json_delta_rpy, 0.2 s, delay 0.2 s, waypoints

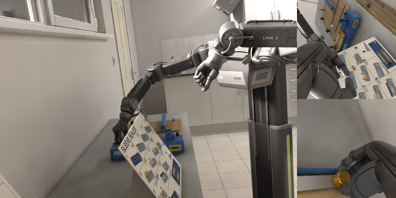R 604 -260 84, 0 0 -100, 90 44 1, 12, tips 6 27 103, 22 52 105, 3 52 105, -8 35 48, -18 34 43. L 471 268 367, 57 -2 -82, 34 92 21, 0, tips 15 -31 91, 16 -48 92, 6 -37 62, -8 -34 56, -18 -33 50. Base. Camera 1009 1032 535, -40 -90 -18, -90 42 -13

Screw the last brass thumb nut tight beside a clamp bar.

{"right": {"position": {"x": 0.0, "y": 0.8, "z": 0.6}, "rotation": {"roll": 0.0, "pitch": 0.1, "yaw": -1.1}, "grip": 0.01, "thumb": {"thumb_x": 18.3, "thumb_y": 26.0, "thumb_z": -12.0}, "index": {"index_x": -4.9, "index_y": -14.8, "index_z": -5.9}, "middle": {"middle_x": 1.0, "middle_y": -14.9, "middle_z": -7.4}, "ring": {"ring_x": -1.0, "ring_y": 1.5, "ring_z": -1.5}, "little": {"little_x": 0.0, "little_y": 0.8, "little_z": -0.9}}, "left": {"position": {"x": 0.1, "y": 0.5, "z": 0.0}, "rotation": {"roll": 0.0, "pitch": -0.1, "yaw": 0.5}, "thumb": {"thumb_x": 0.0, "thumb_y": 0.0, "thumb_z": 0.1}, "index": {"index_x": 0.0, "index_y": -0.1, "index_z": 0.1}, "middle": {"middle_x": -0.1, "middle_y": 0.8, "middle_z": 0.2}, "ring": {"ring_x": 0.1, "ring_y": 0.3, "ring_z": -0.4}, "little": {"little_x": 0.1, "little_y": 0.1, "little_z": 0.1}}, "base": {"forward": 0.0, "left": -0.1, "turn_left": 0.0}}
